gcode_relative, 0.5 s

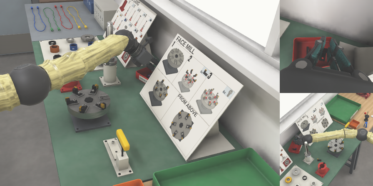R 1140 135 75, 74 -1 -67, -1 -100 0, 15. Camera 570 -916 700, 35 76 -54, 92 -39 5

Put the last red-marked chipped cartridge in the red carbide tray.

G91 G1 X-0.5 Y-0.3 Z-26.2 A0.0 B0.0 C0.0 S0.4
